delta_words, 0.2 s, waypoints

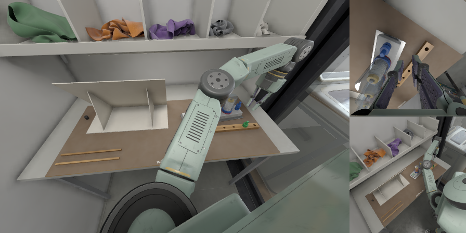R 387 384 437, -18 98 -11, 58 2 -81, 19. Base. Head -24 47. Camera 1307, 0 73 68, 100 0 0

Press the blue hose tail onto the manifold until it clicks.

R right 6 up 2 away 6 tipaway 1 ccw 17 tipright 1 B500500500
